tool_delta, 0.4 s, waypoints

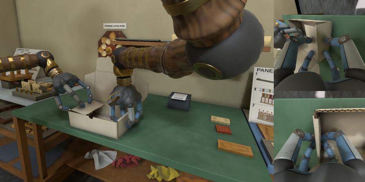R -26 335 656, 9 99 5, -36 -2 93, 10, tips 0 -16 172, 14 3 170, 4 13 170, -11 -6 170. L -245 292 734, 66 71 -24, -73 53 -43, 57, tips 0 38 179, 43 -5 180, 3 -39 179, -38 0 179. Base. Camera 360, 1 27 96, 100 -4 0

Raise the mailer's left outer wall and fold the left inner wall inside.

R504501509501500500490t500511493i484497490m496481487r517506488 L496504515477475502497i490509498m494503500r501500499 B500500500
